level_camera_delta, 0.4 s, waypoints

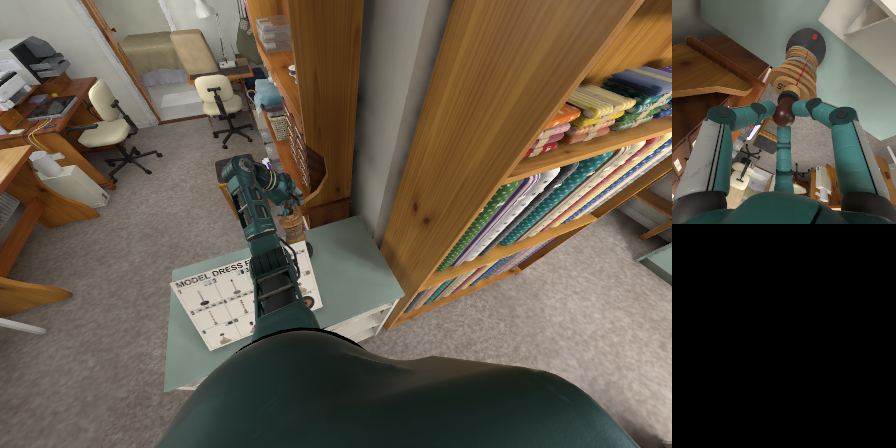R -170 579 533, 3 97 26, -92 13 -36, 24, tips 0 -20 151, 17 10 151, -18 10 151. Base. Head -24 52. Camera 1682, 0 79 61, 100 0 0

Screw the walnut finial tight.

R499500502500557500485t500505498i492495496m510494495
